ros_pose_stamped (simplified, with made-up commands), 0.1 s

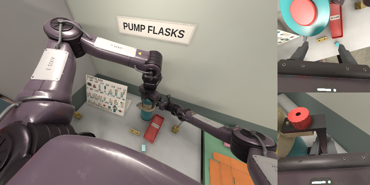R 627 59 152, 51 66 -55, 79 -61 0, 15. L 441 109 363, 1 0 -100, -41 -91 0, 79. Camera 127 32 845, 58 26 -77, 40 -92 0
right_pose: {position: {x: 0.6266, y: 0.0586, z: 0.1522}, orientation: {x: -0.790, y: -0.390, z: -0.424, w: 0.209}}
right_gripper: {position: 0.0150}
left_pose: {position: {x: 0.4411, y: 0.1092, z: 0.3629}, orientation: {x: 0.978, y: -0.208, z: 0.003, w: 0.001}}
left_gripper: {position: 0.0795}

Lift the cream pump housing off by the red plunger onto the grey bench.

right_pose: {position: {x: 0.6271, y: 0.0587, z: 0.1519}, orientation: {x: -0.788, y: -0.390, z: -0.428, w: 0.209}}
right_gripper: {position: 0.0090}
left_pose: {position: {x: 0.4848, y: 0.1182, z: 0.3805}, orientation: {x: 0.964, y: -0.267, z: 0.000, w: -0.001}}
